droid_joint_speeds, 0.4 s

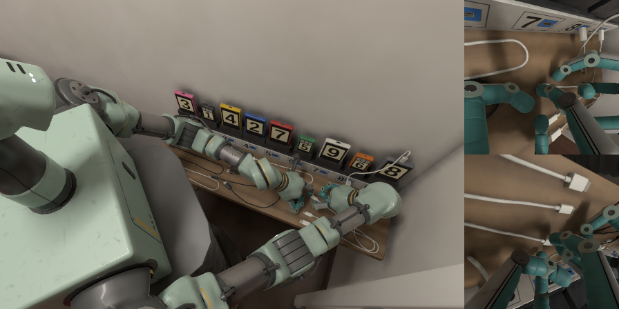R joints 47 -3 1 45 70 -129 -64, 562 -86 818, -21 44 -88, -38 79 48, 31, tips 0 28 103, 18 10 146, -18 10 147. L joints 33 12 -64 94 28 -77 -115, 538 -47 820, 62 -29 -73, 66 -31 68, 10, tips 0 0 146, 16 -10 108, -17 -10 108. Torso joints 450. Base. Camera 206 -245 1705, 17 45 -88, 90 -44 -5

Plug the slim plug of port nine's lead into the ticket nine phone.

[0.00, 0.00, 0.00, 0.00, 0.00, 0.01, -0.01, 0.78, 0.000, 0.000, 0.000, 0.000, 0.000, 0.000, 0.000, 0.000, 0.000, -0.01, 0.01, -0.01, -0.01, -0.02, 0.04, -0.01, 0.93, 0.000, 0.000, 0.000, 0.000, 0.000, 0.000, 0.000, 0.000, 0.000, 0.000, 0.000, 0.000, 0.000]
